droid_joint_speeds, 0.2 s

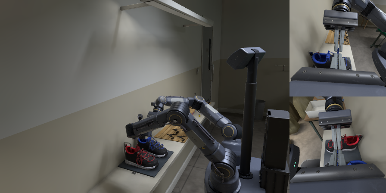R joints 20 58 73 74 -34 65 -48, 538 40 208, -1 74 -67, 100 1 0, 4. L joints 1 35 -3 81 50 75 -113, 538 72 199, 0 -91 -41, -100 0 0, 2. Torso joints 471. Base. Camera -37 1133 719, 48 -85 -23, -87 -48 -4

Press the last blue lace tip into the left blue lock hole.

[0.00, 0.00, 0.00, -0.01, 0.00, 0.00, 0.00, 1.00, 0.00, -0.01, 0.00, 0.02, 0.00, 0.00, 0.00, 0.89, 0.000, 0.000, 0.000, 0.00]
